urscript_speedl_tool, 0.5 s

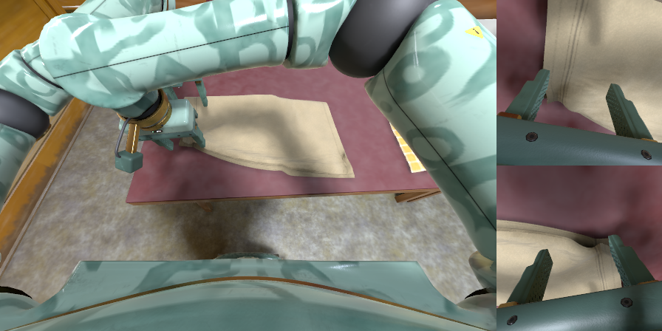R -143 309 221, 6 97 22, -100 7 -5, 65. L -154 312 359, 5 100 1, 100 -5 5, 65. Base. Head 0 62. Camera 408, 0 88 47, 100 0 0

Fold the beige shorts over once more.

speedl(in_tool([0.000, 0.000, 0.000, 0.00, 0.00, 0.00]), a=5) # right
rq_move(104) # right
speedl(in_tool([0.000, 0.000, 0.000, 0.00, 0.00, 0.00]), a=5) # left
rq_move(103) # left
set_base([0.087, 0.045, -0.024])
set_head([0.00, 0.00])
